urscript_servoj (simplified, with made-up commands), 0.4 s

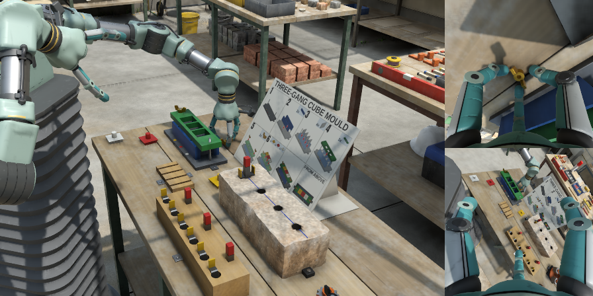R joints 69 35 -20 136 -114 110 -107, 359 -68 466, 19 79 -58, 97 -23 2, 142, tips 0 -82 147, 71 41 147, -71 41 147. L joints 67 52 -89 62 -117 80 -75, 530 471 20, 0 0 -100, 46 -89 0, 41, tips 0 29 147, 25 -14 146, -25 -14 147. Torso joints 455. Base. Camera 881 -1011 831, -21 85 -49, 97 24 0
right: servoj([1.2076, 0.6130, -0.3406, 2.3806, -1.9830, 1.9151, -1.8694])
right: rq_move(0)
right: set_thumb([0.000, -0.082, 0.147])
right: set_index([0.071, 0.041, 0.147])
right: set_middle([-0.071, 0.041, 0.147])
left: servoj([1.1722, 0.9161, -1.5606, 1.0878, -2.0454, 1.3979, -1.3004])
left: rq_move(181)
left: set_thumb([0.000, 0.029, 0.147])
left: set_index([0.025, -0.014, 0.146])
left: set_middle([-0.025, -0.014, 0.147])
set_torso([0.455])
set_base([0.000, 0.000, 0.0000])

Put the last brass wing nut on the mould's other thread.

left: servoj([1.1684, 0.9126, -1.5594, 1.0834, -2.0449, 1.3930, -1.2996])
left: rq_move(197)
left: set_thumb([0.000, 0.024, 0.147])
left: set_index([0.021, -0.012, 0.146])
left: set_middle([-0.020, -0.012, 0.147])
set_base([0.000, 0.000, -0.0002])
